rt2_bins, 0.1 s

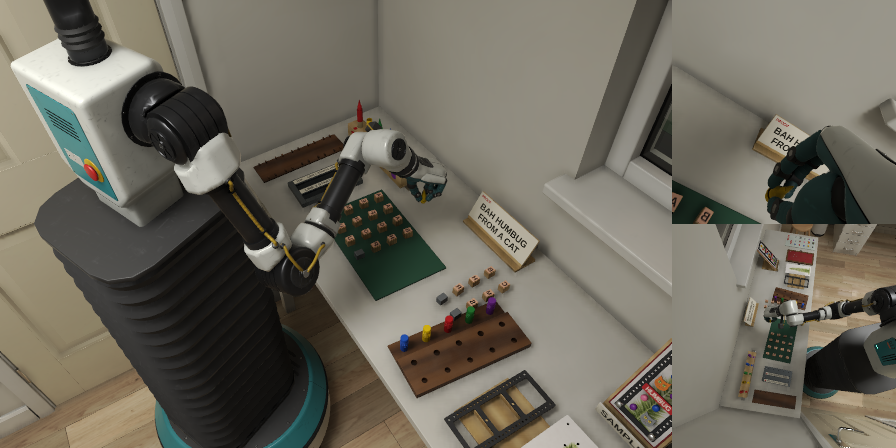R 439 -375 935, 1 0 -100, 87 -49 1, 5, tips 15 35 124, 24 55 125, 6 55 125, -11 43 56, -22 42 51. Base. Camera -372 -825 1850, 50 45 -74, 61 -79 -7

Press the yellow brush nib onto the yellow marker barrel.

0 129 130 127 128 128 128 255 128 128 128 128 128 128 128 128 128 128 128 128 128 128 128 128 128 128
